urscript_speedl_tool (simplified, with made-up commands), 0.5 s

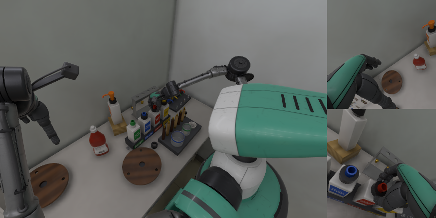R -10 619 653, -1 100 0, -68 0 73, 30, tips 15 24 124, 25 70 125, 6 69 125, -10 40 63, -21 39 57. L -288 328 254, 1 100 1, 74 0 -67, 96, tips 15 12 123, 21 -106 124, 4 -106 125, -13 -107 122, -28 -104 102. Base. Camera 800, 5 69 72, 100 -7 0

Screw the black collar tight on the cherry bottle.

right: speedl(in_tool([0.001, 0.000, 0.002, 0.00, 0.00, 0.38]), a=5)
right: rq_move(214)
right: set_thumb([0.002, 0.001, -0.001])
right: set_index([-0.002, -0.002, -0.001])
right: set_middle([-0.001, -0.003, -0.002])
right: set_ring([0.000, 0.001, -0.009])
right: set_little([-0.001, 0.001, -0.005])
left: speedl(in_tool([0.000, 0.000, 0.000, 0.00, 0.00, 0.00]), a=5)
left: rq_move(0)
left: set_thumb([0.000, 0.000, 0.000])
left: set_index([0.000, 0.000, 0.000])
left: set_middle([0.000, 0.000, 0.000])
left: set_ring([0.000, 0.000, 0.000])
left: set_little([0.000, 0.000, 0.000])
set_base([0.000, 0.000, 0.000])
